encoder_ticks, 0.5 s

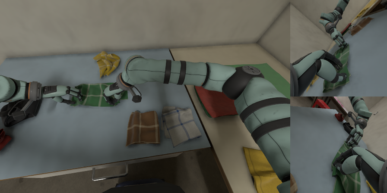R joints 92 34 -72 93 102 -58 5, 502 87 140, 0 3 -100, 9 100 3, 0, tips 13 45 99, 19 45 104, 3 46 104. L joints 48 82 -42 103 148 -49 -56, 518 245 145, 11 -33 -94, -30 89 -34, 19, tips 13 -23 104, 18 -56 105, 4 -55 105. Torso joints 126. Base. Head -5 38. Camera 227 -7 565, 57 -7 -82, -8 -100 3
3091,2437,1225,3104,3206,1393,2108,0,13,45,99,19,45,104,3,46,104,2595,2985,1567,3221,3731,1488,1412,19,13,-23,104,18,-56,105,4,-55,105,126,0,0,2048,1991,2481

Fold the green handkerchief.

3116,2415,1258,3028,3316,1332,2005,0,17,62,89,16,27,95,4,38,100,2591,2982,1567,3217,3732,1487,1406,32,12,-11,106,18,-56,105,4,-55,105,126,0,0,2048,1991,2481
